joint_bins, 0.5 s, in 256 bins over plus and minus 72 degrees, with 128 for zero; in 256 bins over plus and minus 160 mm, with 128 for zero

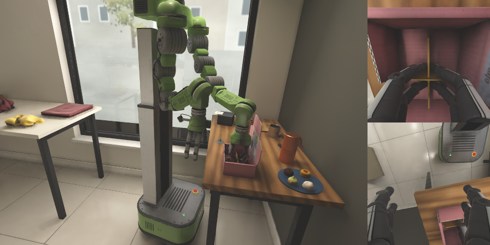R joints 41 -37 49 105 107 163 -24, 277 -367 922, 0 0 -100, 0 100 0, 126, tips 18 -74 147, 18 74 147, -18 74 147, -18 -74 147. L joints -50 46 -2 43 148 103 26, 445 -234 830, 0 0 -100, 99 16 0, 1, tips 18 8 147, 18 -9 147, -18 -8 147, -18 9 147. Torso joints 769. Base. Camera 475 -1053 1308, -33 87 -35, 93 36 3

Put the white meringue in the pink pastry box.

128 128 128 128 128 128 128 255 128 128 128 128 128 128 128 128 128 128 128 128 128 128 128 128 128 128 128 29 128 135 128 128 123 128 128 122 128 128 133 128 128 128 128 128
